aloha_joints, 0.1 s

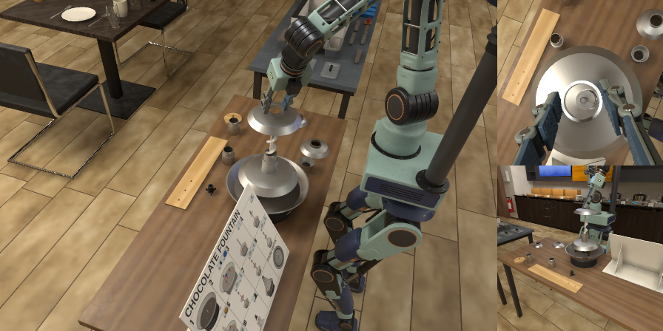R joints 51 13 96 117 -39 73 -68, 390 124 1129, 25 -32 -91, -79 -62 0, 48. Torso joints 375. Base. Camera 166 1033 1777, 22 -69 -69, -94 -34 4
[0.886, 0.233, 1.675, 2.041, -0.685, 1.271, -1.183, 0.35, 0.375, 0.000, 0.000, 0.000]

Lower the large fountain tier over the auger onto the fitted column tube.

[0.779, 0.232, 1.556, 2.083, -0.705, 1.211, -1.147, 0.28, 0.375, 0.000, 0.000, 0.000]
